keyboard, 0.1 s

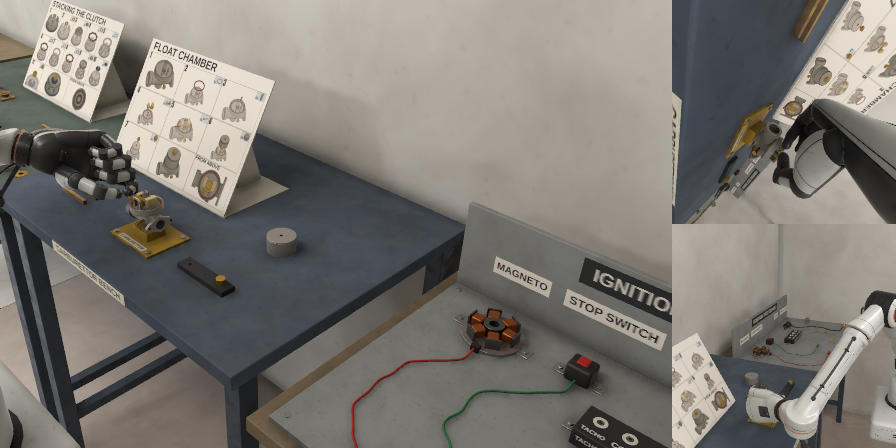R -377 623 1148, 84 16 -52, 47 24 85, 0, tips 24 52 154, 26 82 157, 9 63 101, -14 57 91, -31 56 79. Camera 717, 2 51 86, 100 -4 0

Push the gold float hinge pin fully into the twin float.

> a1 s2 i2 j1 middle 0 -1 2 ring 0 0 1 little -1 1 1
